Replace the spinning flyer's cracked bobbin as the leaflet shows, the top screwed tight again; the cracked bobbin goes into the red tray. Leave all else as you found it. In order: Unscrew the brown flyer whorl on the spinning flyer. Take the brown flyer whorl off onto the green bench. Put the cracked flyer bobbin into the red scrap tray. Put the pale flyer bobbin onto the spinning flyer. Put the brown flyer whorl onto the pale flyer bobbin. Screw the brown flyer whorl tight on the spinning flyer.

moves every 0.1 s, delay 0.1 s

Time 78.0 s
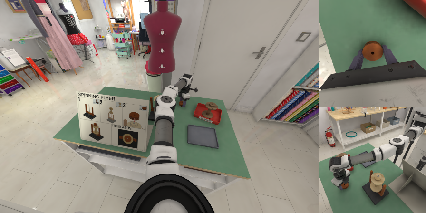C545 R545654415500600500520500402052e505586335

R500500500500500500490
R500500500500500500490
R500500500500500500490
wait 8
R500488500
R500474500
R498457500
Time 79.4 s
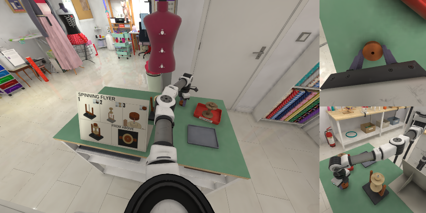C545 R545649415500600500520500402052e504584335

R496448498
R492443495
R487443491
R479446487
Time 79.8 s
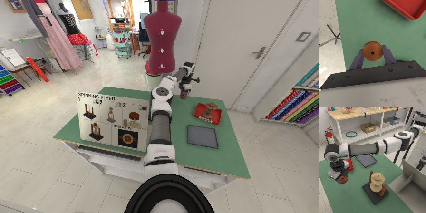C545 R542628414500600500520500402052e498573335

R473449482
R466456478
R461461475e450482485
R457467472e448484481
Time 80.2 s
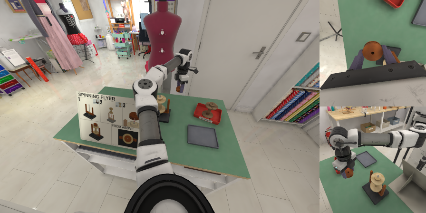C545 R530609405500600500520500402052e480562330

R455471471
R454474470
R455475470
R457480471
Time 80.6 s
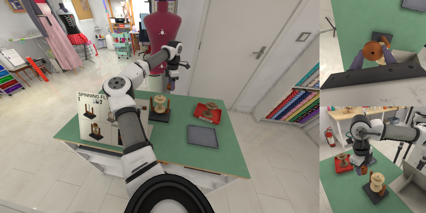C545 R512598393500600500520500402052e461556321

R460488474
R470504481
R480518488500500500500
R491523494
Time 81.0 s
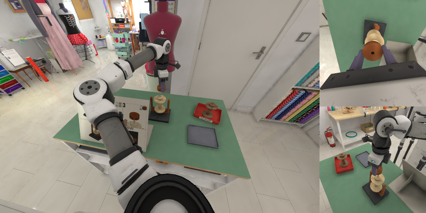C545 R499598385500600500520500402052e448555312

R496519497
R500511499
R500506500
hold
